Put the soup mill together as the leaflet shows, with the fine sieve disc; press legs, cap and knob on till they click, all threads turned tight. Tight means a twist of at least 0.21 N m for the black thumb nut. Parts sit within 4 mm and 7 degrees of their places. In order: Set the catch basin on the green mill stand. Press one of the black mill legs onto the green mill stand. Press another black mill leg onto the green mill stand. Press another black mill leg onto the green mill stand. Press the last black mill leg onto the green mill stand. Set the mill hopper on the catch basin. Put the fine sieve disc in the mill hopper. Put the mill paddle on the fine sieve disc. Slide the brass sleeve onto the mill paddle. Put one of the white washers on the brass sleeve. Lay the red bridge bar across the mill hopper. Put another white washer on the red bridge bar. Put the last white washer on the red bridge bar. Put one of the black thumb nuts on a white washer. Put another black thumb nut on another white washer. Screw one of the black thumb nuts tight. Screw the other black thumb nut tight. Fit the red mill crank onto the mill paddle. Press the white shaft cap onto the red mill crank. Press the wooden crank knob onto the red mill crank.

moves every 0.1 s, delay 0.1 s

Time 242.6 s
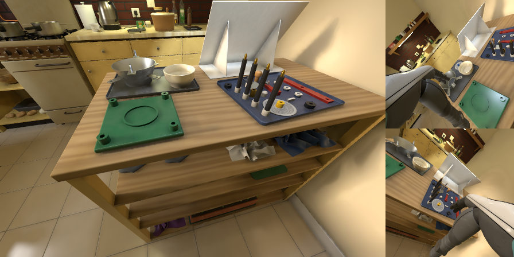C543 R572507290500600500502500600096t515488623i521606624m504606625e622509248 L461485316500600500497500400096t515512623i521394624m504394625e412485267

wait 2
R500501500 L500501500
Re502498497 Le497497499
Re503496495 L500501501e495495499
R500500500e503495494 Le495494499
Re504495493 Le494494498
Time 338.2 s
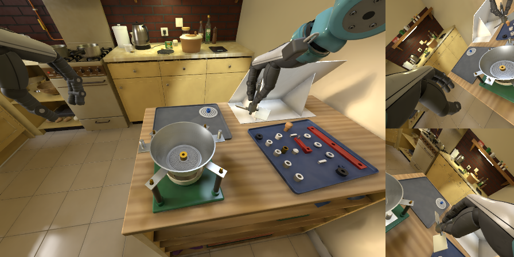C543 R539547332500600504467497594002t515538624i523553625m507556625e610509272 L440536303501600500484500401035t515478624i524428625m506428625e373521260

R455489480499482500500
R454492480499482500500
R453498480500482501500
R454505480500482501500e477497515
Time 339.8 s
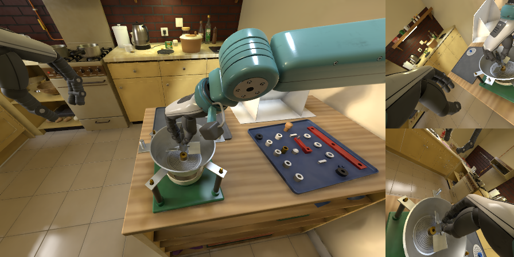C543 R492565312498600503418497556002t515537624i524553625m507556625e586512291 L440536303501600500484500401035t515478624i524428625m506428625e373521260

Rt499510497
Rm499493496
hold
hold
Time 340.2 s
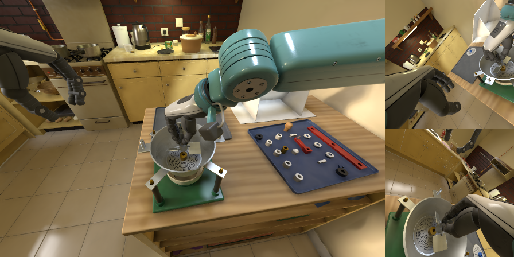C543 R492566311498600503418497556001t515538624i524552625m506556625e586512291 L440536303501600500484500401035t515478624i524428625m506428625e373521260

R501501498501500503500
R501503496501500505500
R501505497501500504500
R501505499
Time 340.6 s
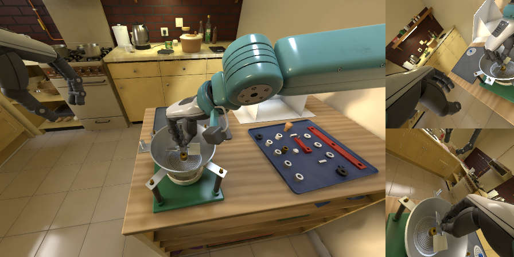C543 R492566311495600504418494556001t515538624i524552625m506557625e588513290 L440536303501600500484500401035t515478624i524428625m506428625e373521260

R500505500
R500504500
R500503500
hold
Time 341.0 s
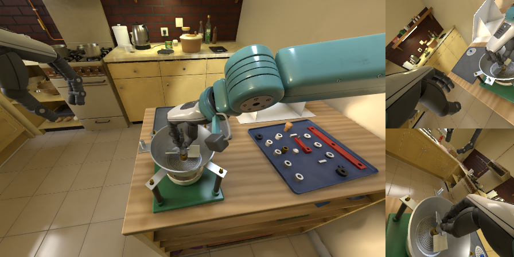C543 R492568311493600504418492556001t515539624i524552625m506556625e588515291 L440536303501600500484500401035t515478624i524428625m506428625e373521260

hold
R500493500e500493497
R500487500
R500491500500495500500
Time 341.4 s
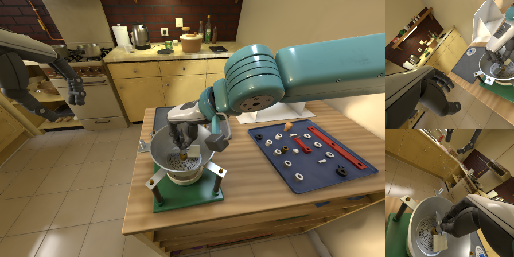C543 R492567310493600504418492556001t515538624i524552625m506557625e588514290 L440536303501600500484500401035t515478624i524428625m506428625e373521260

R500500500500490500500
R501504501
R500504501500497500500
hold
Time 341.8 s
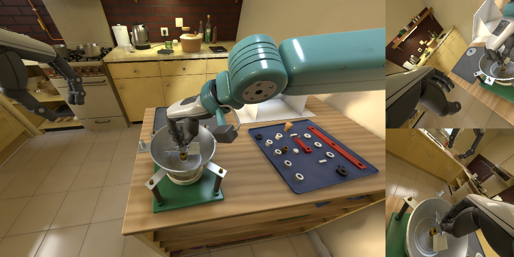C543 R492566310493600504413492549001t515538624i524552625m506557625e589515290 L440536303501600500484500401035t515478624i524428625m506428625e373521260

hold
R500500500
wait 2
R500501499499500499500
R500502499498500499500
R500504500498500499500
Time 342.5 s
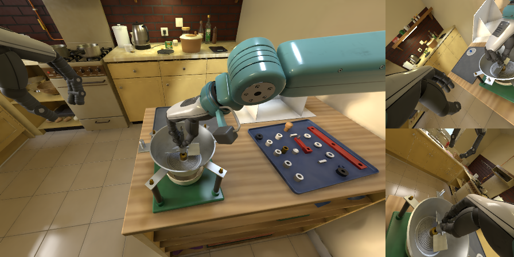C543 R492567310494600503413493548001t515538624i524552625m506557625e589515290 L440536303501600500484500401035t515478624i524428625m506428625e373521260

R500505500
R500505500
R500503500
hold
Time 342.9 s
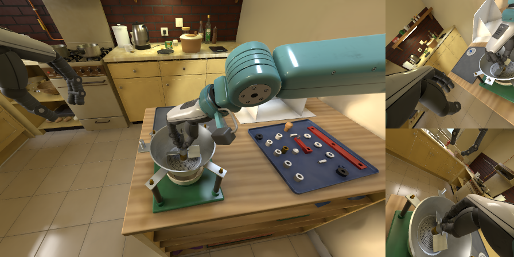C543 R492568310495600501413495548001t515538624i524552625m506557625e589516291 L440536303501600500484500401035t515478624i524428625m506428625e373521260

hold
R500503500500496500500
R501506500500493500500
R501506500500494500500
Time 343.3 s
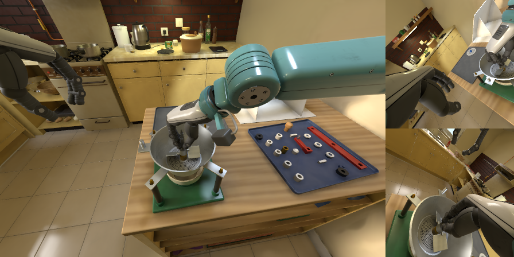C543 R492569310495600501412495546001t515538624i524552625m506557625e589517291 L440536303501600500484500401035t515478624i524428625m506428625e373521260

R500503500t498506498m500494498
R500502500t499502499i500499500m500498499
Rt500499500i500501500m500501500
R500501500t500499500i500502500
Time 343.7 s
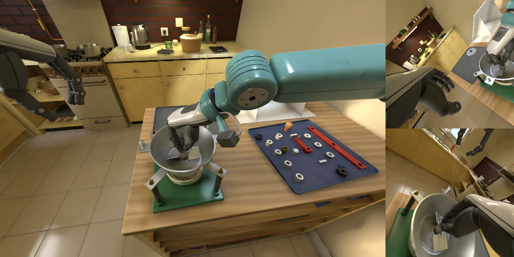C543 R493571310495600501409495542002t515538624i524552625m506557625e589519292 L440536303501600500484500401035t515478624i524428625m506428625e373521260

Rt500498500i500503500m500502500
Rt500498500i500503500m500502500
Rt500494500i500508500m500506500
Rt500495500i500508500
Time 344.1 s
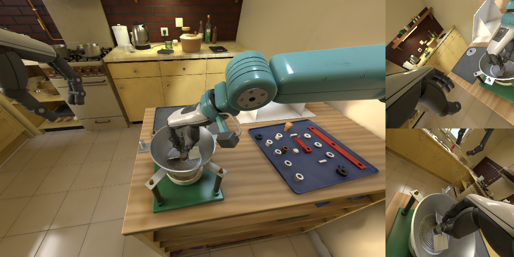C543 R493571310495600501409495542006t515536624i524555625m506559625e589519292 L440536303501600500484500401035t515478624i524428625m506428625e373521260

Rm500503500
R500498500m501500500
R500488500
R500476500t500497500i500503500m500502500e500487495
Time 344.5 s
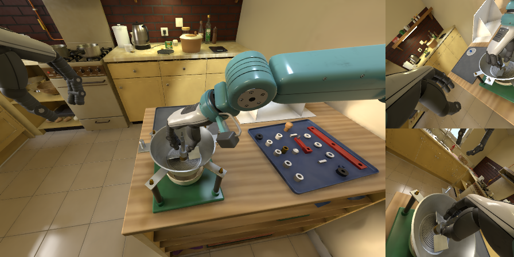C543 R493571310495600501409495542017t515531624i524562625m506564625e589519292 L440536303501600500484500401035t515478624i524428625m506428625e373521260

R500465500500501500500t500495500i500505500m500504500e501483493
R503460501500503500500e501481491
R515467503500509500500e511484487
R529478507500515500500e521487482
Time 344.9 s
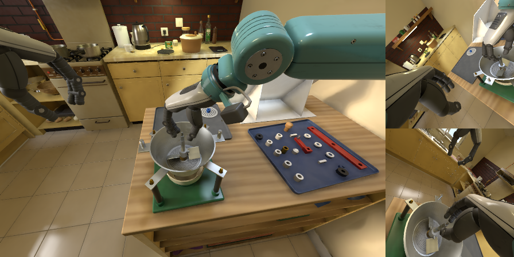C543 R493558310495600501410495543025t515527624i524567625m506567625e590513289 L440536303501600500484500401035t515478624i524428625m506428625e373521260

R538491508499518499500e525493481
R541501509499518499500e527497480
R541507510500519499500e527502481
R541509509500519499500e524504482
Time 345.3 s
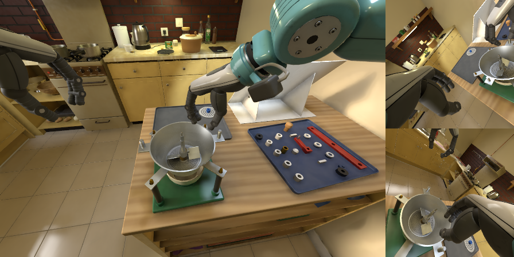C543 R508553314495600502423495564026t515526624i524567625m506567625e600509281 L440536303501600500484500401035t515478624i524428625m506428625e373521260

R541511509499519499500e522506483
R540512509499518499500e521508484
R539514509500518499500e519508484
R539516509500519499500
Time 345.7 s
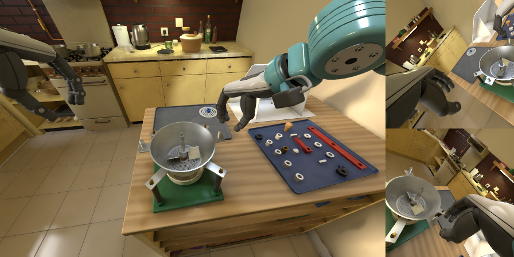C543 R525557318497600502444496582026t515526624i524567625m506567625e610512274 L440536303501600500484500401035t515478624i524428625m506428625e373521260

R539516509500519499500
R538517509499519499500
R538518508499518499500
R538518509499518499500
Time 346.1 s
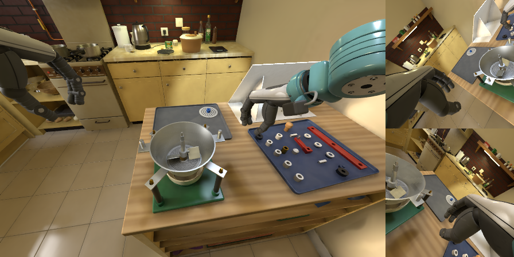C543 R542564322498600502469497595026t515526624i524567625m506567625e618517267 L440536303501600500484500401035t515478624i524428625m506428625e373521260

R537519509499519499500e511509489
R537520509500519499500
R537520508500518499500
R537521508499518499500
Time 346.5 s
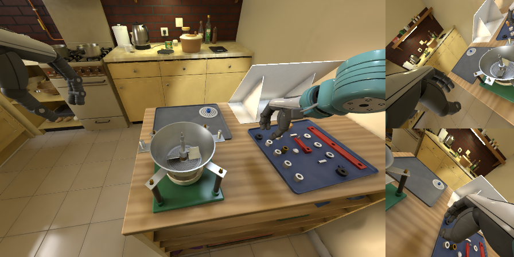C543 R558572326499600502496498600026t515526624i524567625m506567625e623522263 L440536303501600500484500401035t515478624i524428625m506428625e373521260

R536521509499519500500
R536522509500519500500
R536523508500517499500e504509495
R535524508499515499500e504508496
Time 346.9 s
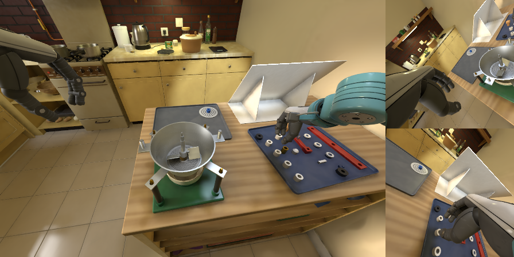C543 R574582330499600501523500597026t515526624i524567625m506567625e626528260 L440536303501600500484500401035t515478624i524428625m506428625e373521260

R531524507500509500500e505510493
R526524506
R517516503
R507508501
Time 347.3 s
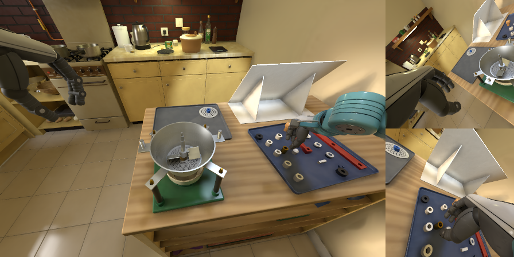C543 R587592333500600500537500593026t515526624i524567625m506567625e628532257 L440536303501600500484500401035t515478624i524428625m506428625e373521260

R501503500
R500501501
hold
R500500500
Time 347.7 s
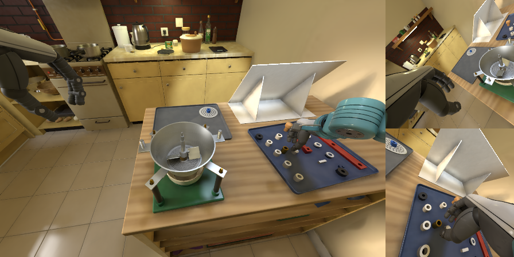C543 R589594333500600500537500593026t515526624i524567625m506567625e629533256 L440536303501600500484500401035t515478624i524428625m506428625e373521260

hold
hold
R498510505
R496520509t500502500i500497500m500497500
R497525508499500499500t500505500i500495500m500495500
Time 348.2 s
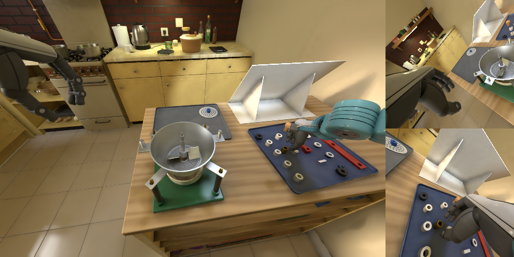C543 R588597335500600500537500593026t515526624i524567625m506567625e628533257 L440536303501600500484500401035t515478624i524428625m506428625e373521260

R499523503m500495500
R500514500t500504500i500495500m500495500
Rt500503500i500495500m500495500
Rt500503500i500495500m500495500
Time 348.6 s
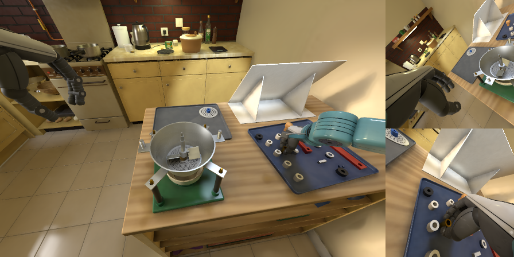C543 R588605336501600499537500593015t515531624i524561625m506561625e627536261 L440536303501600500484500401035t515478624i524428625m506428625e373521260

Rt500499500i499499500m500499500
Rt501505499i499498499m500498499
Rt501511497i499496498m500497498
R499498500t501514496i499494498m500495497
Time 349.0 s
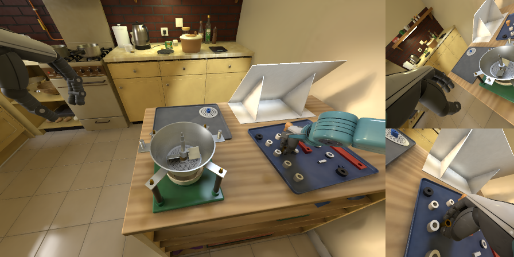C543 R588605336501600499537500593013t515531624i524560625m506559625e627536261 L440536303501600500484500401035t515478624i524428625m506428625e373521260

R497489500
R494477499i499493498m499494498
R484466496e498484501
R473460493e494480507
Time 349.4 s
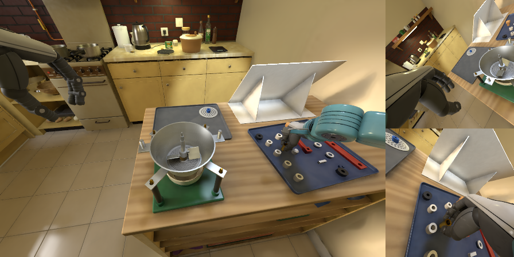C543 R586598335500600499537500593011t515533624i524560625m506558625e627535260 L440536303501600500484500401035t515478624i524428625m506428625e373521260

R465459492e489478512
R462462491e486479516
R460464490e482476518
R458466489
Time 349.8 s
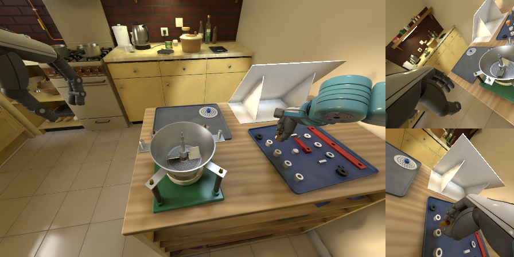C543 R571581331501600500537500593011t515533624i524559625m506558625e622526265 L440536303501600500484500401035t515478624i524428625m506428625e373521260

R456468489
R456470489
R455472489e470473518
R454474488e465472517
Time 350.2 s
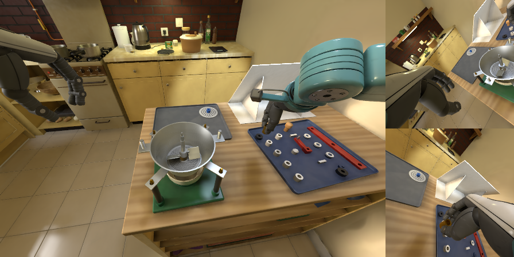C543 R552568326501600500537500593011t515533624i524559625m506558625e612515273 L440536303500600500484500401035t515478624i524428625m506428625e373521260

R452475488
R451476488
R451478488
R451480488
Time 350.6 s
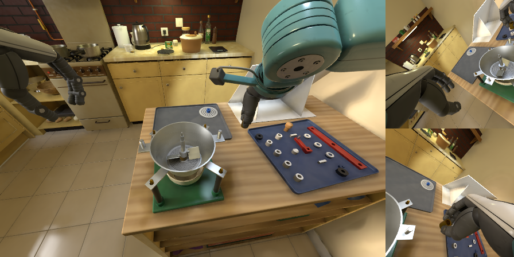C543 R532557321501600499537500593011t515533624i524559625m506558625e596504281 L440536303500600500484500401035t515478624i524428625m506428625e373521260

R450483487e454482508
R449486487e451483505
R448489487e450486503
R449493487
